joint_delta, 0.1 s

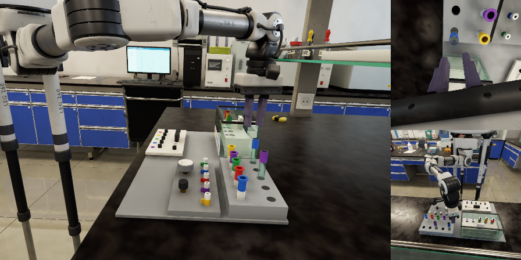R joints 29 100 -90 82 101 -91 -72, 808 126 144, -1 1 -100, -82 -58 0, 22. Torso joints 657. Base. Camera 845 -494 302, -29 91 -30, 95 31 4

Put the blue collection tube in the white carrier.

R511494485488494513475500 B500500500
